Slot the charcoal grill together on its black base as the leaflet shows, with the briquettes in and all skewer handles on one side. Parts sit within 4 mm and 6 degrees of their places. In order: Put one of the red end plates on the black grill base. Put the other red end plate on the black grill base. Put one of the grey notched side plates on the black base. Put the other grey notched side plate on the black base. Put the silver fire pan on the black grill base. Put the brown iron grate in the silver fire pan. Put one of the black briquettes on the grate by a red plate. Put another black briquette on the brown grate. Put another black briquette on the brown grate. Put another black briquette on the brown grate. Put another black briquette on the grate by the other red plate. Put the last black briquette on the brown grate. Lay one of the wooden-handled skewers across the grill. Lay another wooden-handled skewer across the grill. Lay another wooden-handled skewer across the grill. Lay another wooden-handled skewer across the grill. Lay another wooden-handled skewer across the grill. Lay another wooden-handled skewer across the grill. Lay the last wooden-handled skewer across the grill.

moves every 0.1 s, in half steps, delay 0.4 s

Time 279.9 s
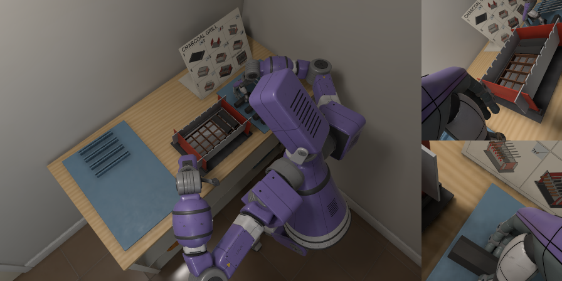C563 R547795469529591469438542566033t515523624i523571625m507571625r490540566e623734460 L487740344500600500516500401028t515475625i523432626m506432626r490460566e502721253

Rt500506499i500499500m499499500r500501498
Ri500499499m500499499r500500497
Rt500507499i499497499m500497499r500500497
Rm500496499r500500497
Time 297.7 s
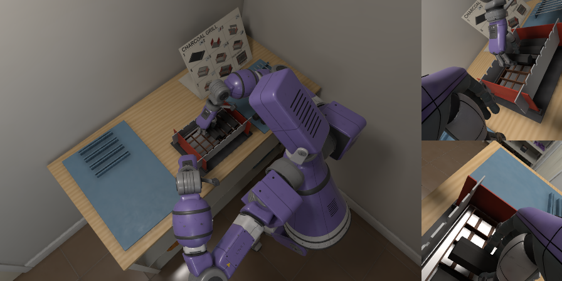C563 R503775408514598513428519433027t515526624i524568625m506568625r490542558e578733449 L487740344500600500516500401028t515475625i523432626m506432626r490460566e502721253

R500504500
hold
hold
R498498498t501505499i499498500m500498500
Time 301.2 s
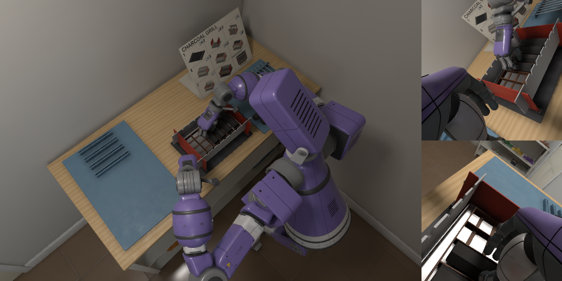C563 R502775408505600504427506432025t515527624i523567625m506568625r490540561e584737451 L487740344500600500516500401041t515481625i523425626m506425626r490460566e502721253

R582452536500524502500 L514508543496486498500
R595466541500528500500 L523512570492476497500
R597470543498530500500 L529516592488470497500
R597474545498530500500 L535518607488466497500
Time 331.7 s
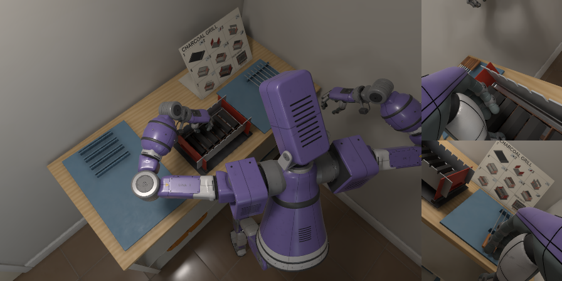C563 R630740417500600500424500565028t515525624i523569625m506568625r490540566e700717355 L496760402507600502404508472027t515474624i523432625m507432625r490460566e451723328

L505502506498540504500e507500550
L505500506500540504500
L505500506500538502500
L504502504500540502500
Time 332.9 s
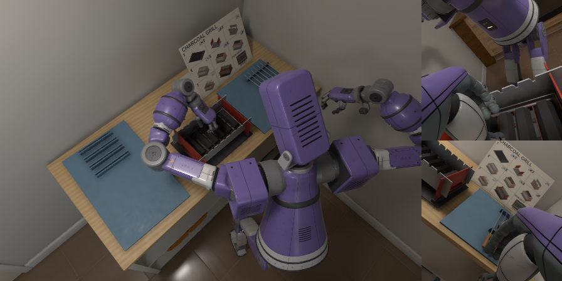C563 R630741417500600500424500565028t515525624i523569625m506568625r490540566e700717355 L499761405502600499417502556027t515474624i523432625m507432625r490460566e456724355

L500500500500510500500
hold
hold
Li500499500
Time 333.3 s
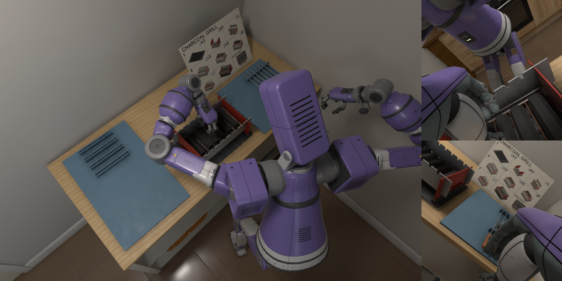C563 R630740417500600500424500565028t515525624i523569625m506568625r490540566e700717355 L499761406501600500431500572027t515474624i523432625m507432625r490460566e458725360

Lt515496501i501489501m500495502r500500502
Lt540476492i503464498m500476504r500501516
Lt550456477i503441485m499445497r497475547
Lt535442461i502443475m498431482r493424547
Lt502442455i500463476m498442473r493403517
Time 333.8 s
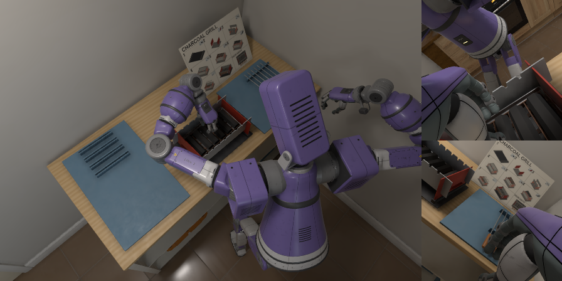C563 R630740417500600500424500565028t515525624i523569625m506568625r490540566e700717355 L499761406500600500432500573029t518474624i524429625m507431626r490460566e459725361

Lt489462470i500482484r496420483
Lt491485487i500496496m499493494r500471486
Lt497500501i497507507m499508507r500494495
Lt498515511i491538526m499546522r500520512
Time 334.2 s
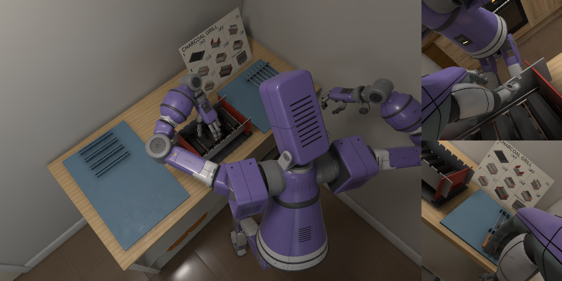C563 R630740417500600500424500565028t515525624i523569625m506568625r490540566e700717355 L499761405500600500432500573038t570415588i527364605m505359613r484393620e458725361

Lt489528514i491569527m500589503r503569512
Lt477540508i495581515m502592465r507593478
Lt468541496i499553502m503557453r507573453
Lt476529492i500525497r504530453
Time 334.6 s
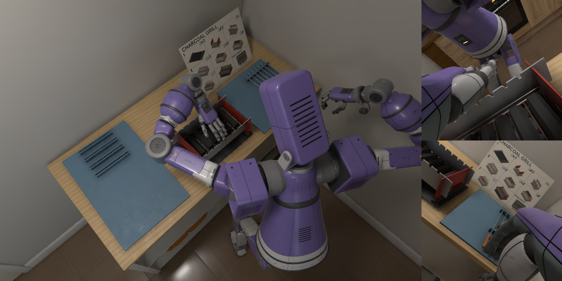C563 R630740417500600500424500565028t515525624i523569625m506568625r490540566e700717355 L499761405500600500432500573020t559402580i523370610m504364616r483366607e458725361

Lt486517494i500506499r501504478
Lt494506497i500504499m500501494r500500492
L500504500i500503499
L500518500t498502499i500503499
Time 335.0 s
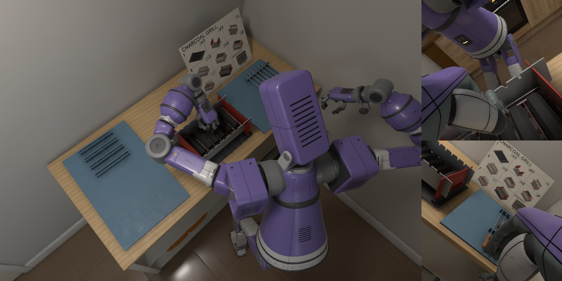C563 R630740417500600500424500565028t515525624i523569625m506568625r490540566e700717355 L499761405500600500432500573000t529449584i517448626m506456581r490460574e458725361

L500534500502502500500
L500552500t498501499
L500564498e500518496
L500562500
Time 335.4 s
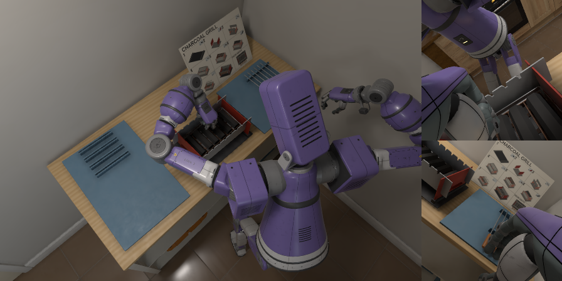C563 R630740417500600500424500565028t515525624i523569625m506568625r490540566e700717355 L499762406500600500432500573000t523455581i517451625m506457575r490460566e458725361

L500544500
L500532500
L500520500
L500514498
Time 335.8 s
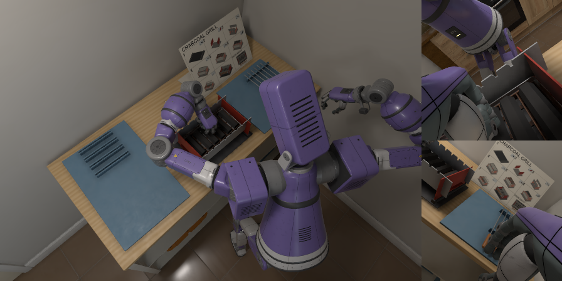C563 R630740417500600500424500565028t515525624i523569625m506568625r490540566e700717355 L499774406500600500432500574000t521456580i517452625m506457575r490460566e458729360

L498510498
L496506496
L493502495
Li500501500
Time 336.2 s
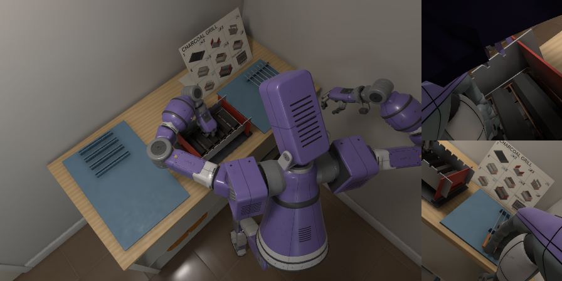C563 R630740417500600500424500565028t515525624i523569625m506568625r490540566e700717355 L499779405501600500432500574000t521456580i517452625m506457575r490460566e458731359

Li500502500
Li500501500
hold
hold
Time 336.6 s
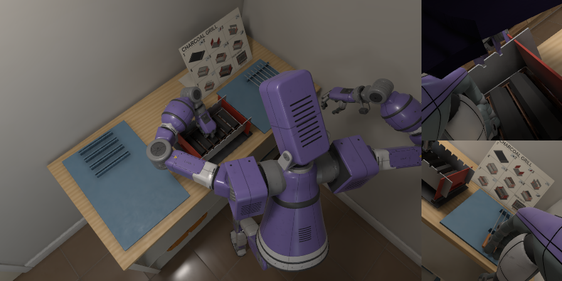C563 R630740417500600500424500565028t515525624i523569625m506568625r490540566e700717355 L498780405500600501432500574000t521456580i517452625m506457575r490460566e458731358

L502496502
L502490504
L502474502
L502458500
L500438500
L500424500e501470508
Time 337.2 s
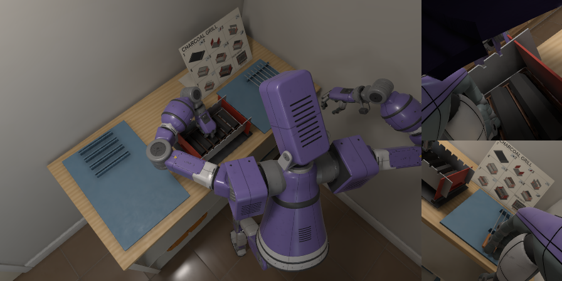C563 R630740417500600500424500565028t515525624i523569625m506568625r490540566e700717355 L498779405500600501432500574000t521456580i517453624m506457575r490460566e458731359

L500430502e501468506
L500448500
L500472500
hold
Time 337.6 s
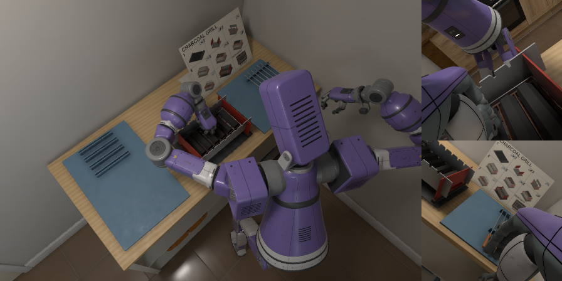C563 R630740417500600500424500565028t515525624i523569625m506568625r490540566e700717355 L499767405500600501432500574000t521456580i517453624m506457575r490460566e458727359

hold
hold
hold
Li500499500
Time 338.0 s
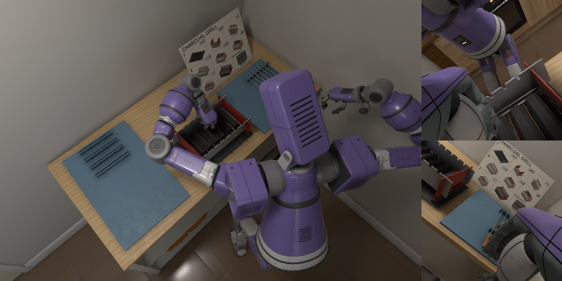C563 R630740417500600500424500565028t515525624i523569625m506568625r490540566e700717355 L499760405500600501432500574000t521456580i517453624m506457575r490460566e458724360

Lt500500508i499491503
Lt498507528i497472505
Lt496531542i498456502
Lt494553533i499459498
Lt496548515i500468495
Lt498527501
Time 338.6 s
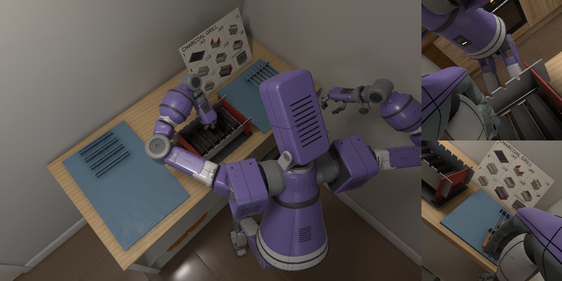C563 R630740417500600500424500565028t515525624i523569625m506568625r490540566e700717355 L499760405500600501432500574000t521456585i517447626m506457575r490460566e458724360

Lt500511498
hold
hold
L503492508500492502500t500493501i500503501
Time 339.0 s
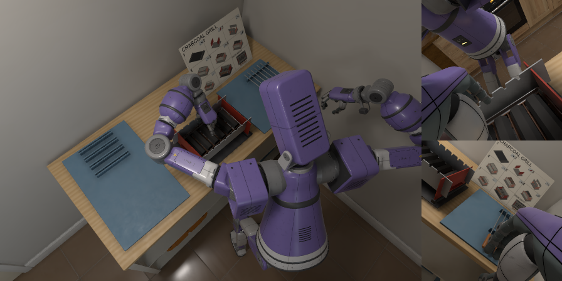C563 R630740417500600500424500565028t515525624i523569625m506568625r490540566e700717355 L499760405500600501432500574064t515506624i515398625m506457575r490460566e458724360

L508486517502484502500t500488502i500508502
L513486529502476504500t499488501i500511502
L514492537503468506500t500490499i500512500
L516496543505462506500t500490492i500511494
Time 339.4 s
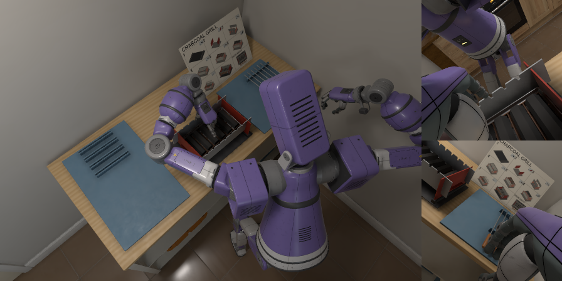C563 R630740417500600500424500565028t515525624i523569625m506568625r490540566e700717355 L499760405500600501431500572070t515511623i515395624m506457575r490460566e458724360

L519498544505460506500t500489486i500510489
L519498544505460506500t500490484i501511483
L517500545505462506500t501491489i501510488
L519500544503462506500t502488494i502510493e507488513
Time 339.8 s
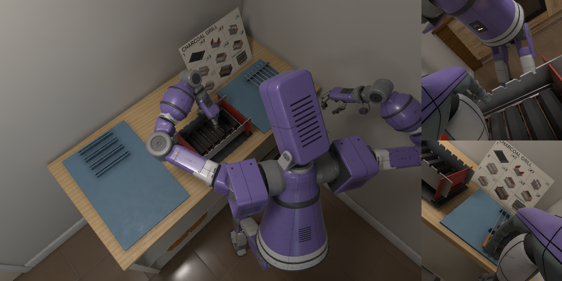C563 R630740417500600500424500565028t515525624i523569625m506568625r490540566e700717355 L502758413496600502417496556046t515495623i515411624m506457575r490460566e459723363

L519500544503460508500t501490498i501510499
L517500545503460508500t501489499i501511500
L517500547503460506500i501505500
L519500546501460506500i501505500
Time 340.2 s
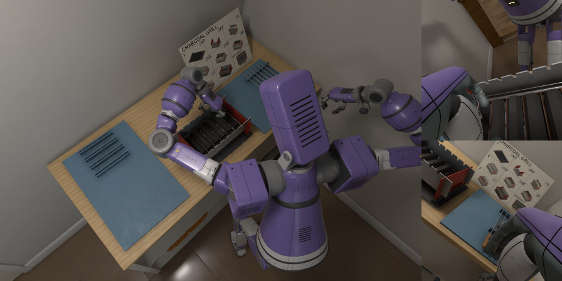C563 R630741417500600500424500565028t515525624i523569625m506568625r490540566e700717355 L505757422491600503405491530026t516481607i516425608m506457575r490460566e461722366

L519500544501462508500t499505500i500503499
L519500546501462508500t499505499i500505498m500500497r500499498
L519500546501460506500t501500500i500501500m500499500r500499500
L517502547499460506500t501497500r500500501
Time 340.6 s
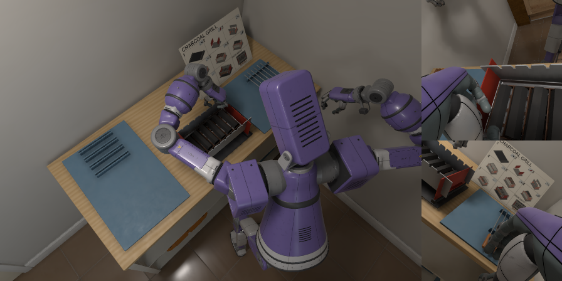C563 R630740417500600500424500565028t515525624i523569625m506568625r490540566e700717355 L509757431486599500401486501010t517471606i518434608m506457575r490460566e464720370

L517502547499460506500t501496501m500500502e523484530
L517500547499462506500t500499500i500501500m500500501e525478530
L517498547499460508500t500498499i501503499m500500497r500500497e527482529
L517500547497460506500t500499500i500499500m500500499r500500499e529488529
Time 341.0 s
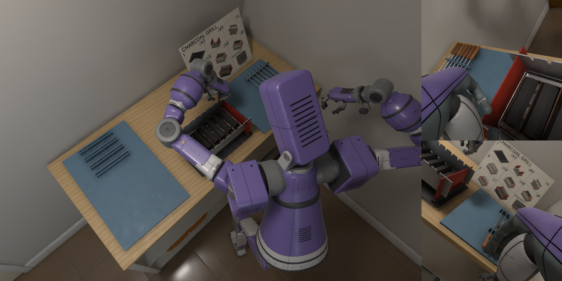C563 R630740417500600500424500565028t515525624i523569625m506568625r490540566e700717355 L513758441481598494406480473011t518473606i518437608m506456574r490459566e468719375

L517500547497462506500t500499500i500499500r500500501
L517500547497462506500m500500502r500500502
L517500549497460506500r500500501
L517504547496460504500
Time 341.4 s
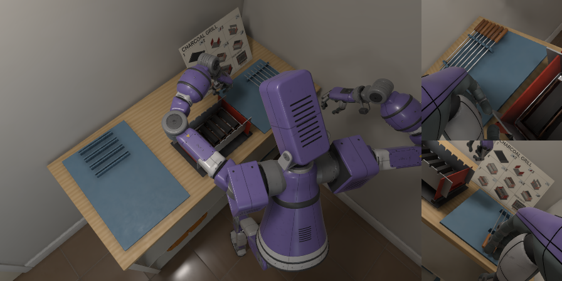C563 R630740417500600500424500565028t515525624i523569625m506568625r490540566e700717355 L516757450479597486418475448008t518470606i518438607m506456573r490460564e474715381

L517508547496462504500
L517520547496462504500
L514532543494464505500
L509544529496474502500
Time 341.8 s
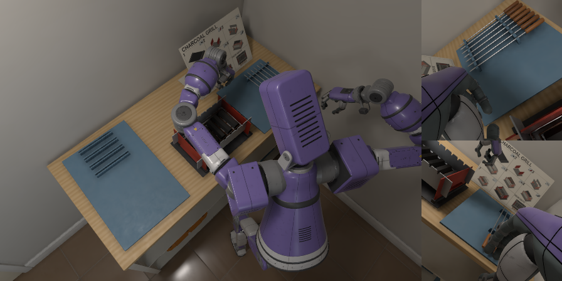C563 R630740417500600500424500565028t515525624i523569625m506568625r490540566e700717355 L520758460481595477437470429008t518470606i518437608m506456574r490460566e482713388

L506546518498486502500
L501532506
hold
L500500500502500500500
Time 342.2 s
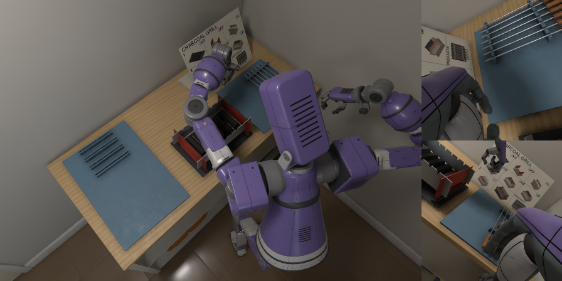C563 R630741417500600500424500565028t515525624i523569625m506568625r490540566e700717355 L523764468485594469456466417008t518470606i518437608m506456574r490460566e491715395

hold
hold
hold
B503496494
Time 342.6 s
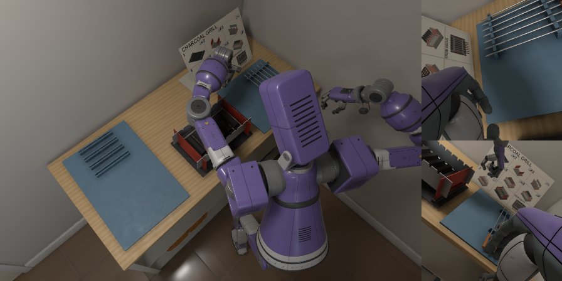C563 R630740417500600500424500565028t515525624i523569625m506568625r490540566e700717355 L523768469485594469458466416008t518470606i518437608m506456574r490460566e492717395

B509489484
B515482472
B521475461
B525470453
B528465447
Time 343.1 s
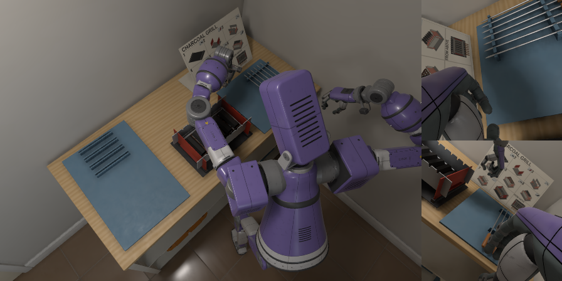C563 R632740417501600500426500567028t515525624i523569625m506568625r490540566e702717354 L527767471485594470457466416008t518470606i518437608m506456574r490460566e495717399

B528464446
B528464446
B526467449
B523471455
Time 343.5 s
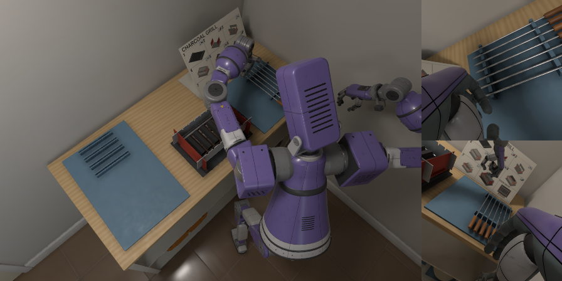C563 R654740422500600500435500576028t515525624i523569625m506568625r490540566e715717350 L556768489481594472446466423008t518470606i518437608m506456574r490460566e515717421

B518477464
B513484474
B507491486
hold
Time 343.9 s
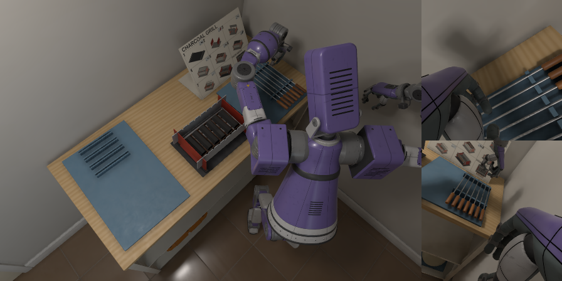C563 R680741424500600500447500585028t515525624i523569625m506568625r490540566e729717344 L594768505476594475436466432008t518470606i518437608m506456574r490460566e542717443

hold
hold
hold
hold
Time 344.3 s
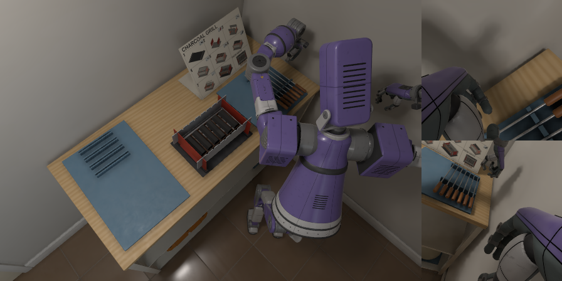C563 R689741423500600500451500587028t515525624i523569625m506568625r490540566e734717341 L606768508475594476432466435008t518470606i518437608m506456574r490460566e552717450

L500520500
L500542500
L500570500
L502588500
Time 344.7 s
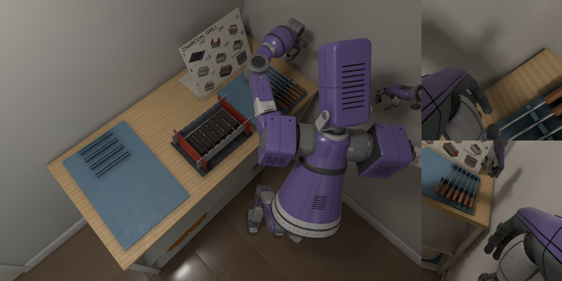C563 R688741423500600500451500587028t515525624i523569625m506568625r490540566e734717341 L606768508475594476432466435008t518470606i518437608m506456574r490460566e551717450

L502600500
L502594500e508542499
L502576500
L500552500
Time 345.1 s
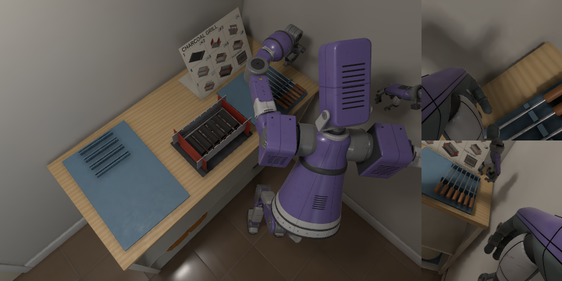C563 R688740423500600500451500587028t515525624i523569625m506568625r490540566e734717341 L606780508475594476432466435008t518470606i518437608m506456574r490460566e551724450

L500528500
hold
L500500500
hold
